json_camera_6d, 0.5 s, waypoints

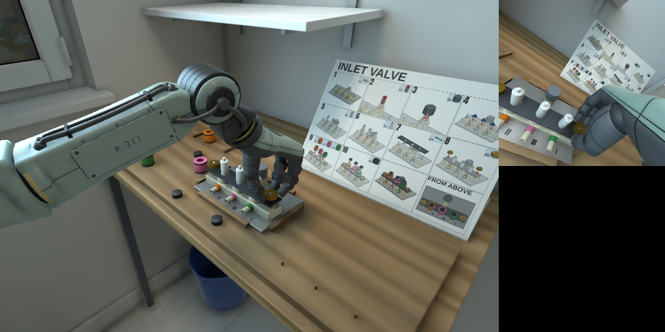R 41 48 611, 4 85 52, 81 -33 48, 25, tips 20 34 149, 32 78 150, 8 79 150, -13 51 68. Base. Camera 448, -2 -86 -52
{"arm": {"position": [0.041, 0.048, 0.611], "rotation": [-0.581, -0.409, 0.703, 0.813, -0.330, 0.480], "gripper": 0.025, "thumb": [0.020, 0.034, 0.149], "index": [0.032, 0.078, 0.150], "middle": [0.008, 0.079, 0.150], "ring": [-0.013, 0.051, 0.068]}, "base": [0.000, 0.000, 0.000]}

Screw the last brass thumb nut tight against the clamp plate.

{"arm": {"position": [0.042, 0.048, 0.611], "rotation": [-0.937, -0.161, 0.309, 0.348, -0.506, 0.790], "gripper": 0.015, "thumb": [0.019, 0.040, 0.149], "index": [0.031, 0.072, 0.150], "middle": [0.008, 0.074, 0.150], "ring": [-0.013, 0.049, 0.080]}, "base": [0.000, 0.000, 0.000]}
